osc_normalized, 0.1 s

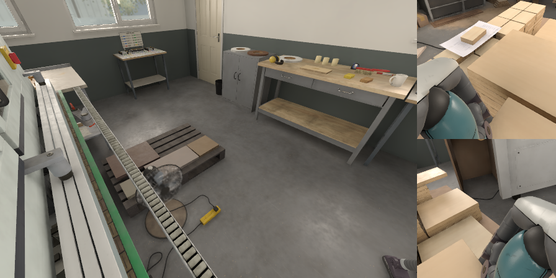R 660 -69 497, 61 26 -75, 39 -92 -1, 0, tips 30 55 100, 25 64 155, 9 54 93. L 806 369 502, 16 -44 -88, -82 -56 13, 0, tips 30 -55 100, 24 -69 156, 9 -55 93. Base. Camera 576 -1319 1518, -78 -12 -61, -14 99 -2

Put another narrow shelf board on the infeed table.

[0.023, -0.061, 0.052, -0.002, 0.002, 0.016, 1.00, 0.000, 0.000, 0.000, 0.000, 0.000, 0.000, 0.000, 0.000, 0.000, -0.007, -0.053, 0.054, -0.007, 0.004, 0.015, 1.00, 0.000, 0.000, 0.000, 0.000, 0.000, 0.000, 0.000, 0.000, 0.000, 0.000, 0.000, 0.000]
